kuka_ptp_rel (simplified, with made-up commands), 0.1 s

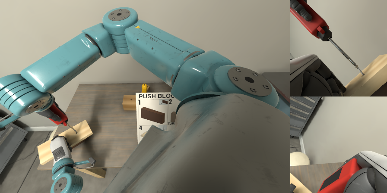R joints 101 20 -103 106 56 -87 105, 498 -63 255, 2 -1 -100, 96 -27 2, 35, tips 13 22 124, 21 71 125, 4 73 125. L joints 19 12 -56 90 -60 -39 82, 505 -13 93, 68 -19 -71, -68 19 -71, 0, tips 21 -44 81, 17 -50 125, 6 -43 74. Torso joints 377. Base. Head -55 49. Camera 87 -63 630, 37 -54 -76, -82 -57 0

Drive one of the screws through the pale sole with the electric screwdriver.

R: PTP_REL {A1 -0.29, A2 -0.15, A3 -0.13, A4 -0.19, A5 -0.28, A6 0.12, A7 0.11}
R: GRIP(19.9)
